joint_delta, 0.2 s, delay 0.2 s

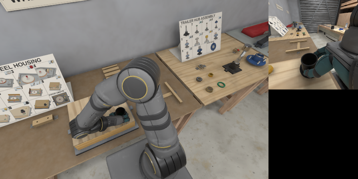R joints -1 26 50 131 128 -90 46, 318 60 907, 58 -40 -71, -57 -82 -1, 44, tips 13 10 104, 18 67 105, 4 67 105. Torso joints 518. Base. Camera 8 128 1485, 57 -26 -78, -41 -91 0

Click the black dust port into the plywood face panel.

R487528485497485506521485t501522496i499486498m500492498 B500500500
